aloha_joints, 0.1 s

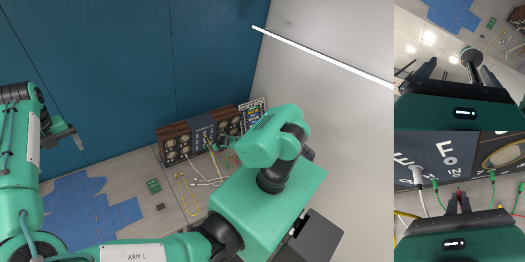R joints 18 48 -42 87 22 -52 55, 600 -433 90, 51 -16 -85, -30 -96 0, 11. L joints -18 137 33 87 134 -98 21, 529 397 780, 0 0 -100, 0 -100 0, 110. Torso joints 867. Base. Camera -34 391 1283, 50 -50 -70, -70 -71 1
[-0.315, 2.387, 0.577, 1.515, 2.336, -1.705, 0.370, 1.00, 0.306, 0.835, -0.736, 1.518, 0.384, -0.906, 0.968, 0.10, 0.867, 0.000, 0.000, 0.000]

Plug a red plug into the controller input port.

[-0.312, 2.386, 0.577, 1.517, 2.336, -1.705, 0.372, 1.00, 0.318, 0.827, -0.738, 1.498, 0.391, -0.902, 0.955, 0.00, 0.867, 0.000, 0.000, 0.000]
